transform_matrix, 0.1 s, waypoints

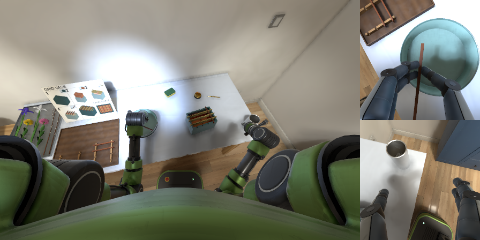R 381 -447 217, 19 -49 -85, -87 -49 9, 126, tips 0 -75 146, 12 74 147, -12 74 147. L 459 271 177, 5 36 -93, 92 -38 -9, 1, tips 0 9 145, 12 -9 147, -12 -9 146. Base. Camera 97 0 909, 48 0 -88, 0 -100 0
right matrix: 0.463 -0.865 0.193 0.381 -0.718 -0.494 -0.491 -0.447 0.520 0.089 -0.850 0.217; gripper: 0.126; thumb: 0.000 -0.075 0.146; index: 0.012 0.074 0.147; middle: -0.012 0.074 0.147
left matrix: 0.384 0.922 0.054 0.459 0.853 -0.377 0.360 0.271 0.353 -0.092 -0.931 0.177; gripper: 0.001; thumb: 0.000 0.009 0.145; index: 0.012 -0.009 0.147; middle: -0.012 -0.009 0.146
base: 0.000 0.000 0.000

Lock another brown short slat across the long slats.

right matrix: 0.465 -0.863 0.195 0.381 -0.718 -0.497 -0.488 -0.447 0.518 0.087 -0.851 0.217
left matrix: 0.479 0.873 0.093 0.483 0.804 -0.479 0.353 0.206 0.353 -0.094 -0.931 0.175; gripper: 0.000; thumb: 0.000 -0.004 0.140; index: 0.012 0.002 0.142; middle: -0.012 0.001 0.142
